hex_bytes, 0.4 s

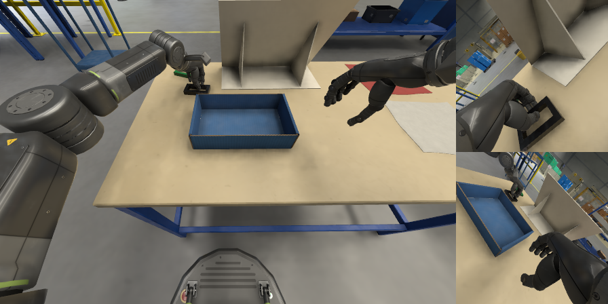R 261 230 279, -4 100 8, -43 -9 90, 51, tips 15 14 124, 21 80 125, 4 80 125, -13 81 122, -27 83 110. L -119 357 593, 4 99 14, -25 14 -96, 7, tips 16 -35 124, 22 -58 125, 4 -56 126, -12 -54 122, -27 -53 110. Base. Head 0 39. Camera 373, 0 82 58, 100 0 0

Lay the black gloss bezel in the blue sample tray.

80080080080080080075A8008008008008008008008008008008008008008008008127F16DD800800800FFF800800800800800800800800800800800800800800800800800800800800
